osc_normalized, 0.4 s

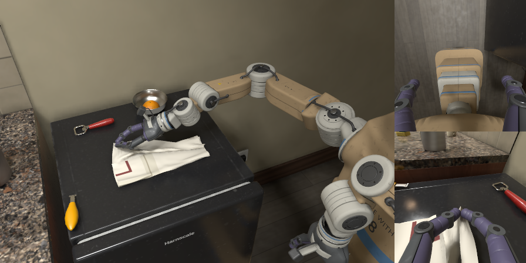R 563 -613 52, 86 -26 -43, -29 -96 0, 0, tips 0 -7 147, 0 8 148. L 283 -20 71, 0 0 -100, 0 -100 0, 126, tips 0 75 146, 0 -74 147. Camera 653 196 775, -30 -69 -66, -92 40 0

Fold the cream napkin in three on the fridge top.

[0.095, 0.350, 0.023, 0.026, 0.116, 0.313, 1.00, 0.000, 0.000, 0.000, 0.000, 0.000, 0.000, 0.000, 0.000, 0.000, 0.000, 0.000, 0.000, -1.00, 0.000, 0.000, 0.000, 0.000, 0.000, 0.000]
